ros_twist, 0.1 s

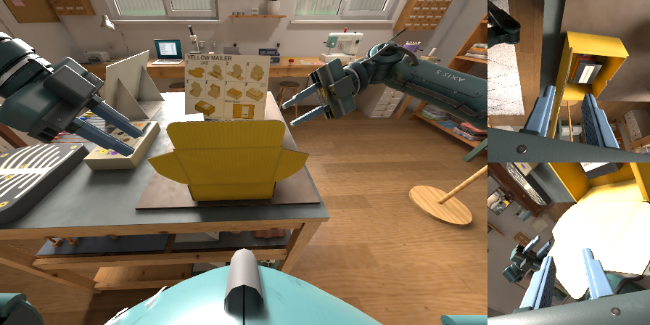R 457 -109 249, -26 87 -41, -38 -48 -79, 33. L 356 206 245, 21 -49 -85, 98 5 21, 33. Base. Head 0 42. Camera 113 0 410, 74 0 -67, 0 -100 0

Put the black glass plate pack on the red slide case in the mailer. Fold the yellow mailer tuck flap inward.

right_twist: {linear: {x: -0.136, y: -0.040, z: 0.025}, angular: {x: 0.42, y: 1.44, z: -0.82}}
right_gripper: {position: 0.033}
left_twist: {linear: {x: 0.000, y: 0.000, z: 0.000}, angular: {x: 0.00, y: 0.00, z: 0.00}}
left_gripper: {position: 0.033}
cmd_vel: {linear: {x: 0.000, y: 0.000}, angular: {z: 0.00}}
head: {pan: 0.00, tilt: 0.00}
